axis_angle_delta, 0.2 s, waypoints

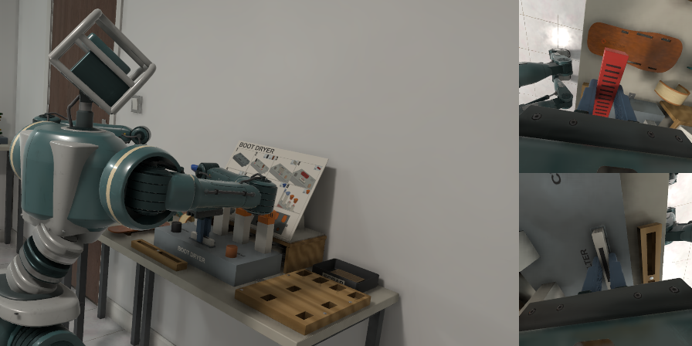R 452 -5 83, 0 -1 -100, -100 7 0, 13. L 418 301 157, -1 0 -100, 100 -7 -1, 27. Base. Camera -579 -1017 538, 77 61 -16, 63 -77 11

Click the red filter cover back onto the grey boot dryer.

right position: -0.1 0.0 -0.6; rotation: 0.15 0.99 0.04 0.4; gripper: 0.0
left position: 0.1 0.0 0.0; rotation: -0.28 0.96 0.03 0.1; gripper: 0.0
base: 0.0 0.0 0.0
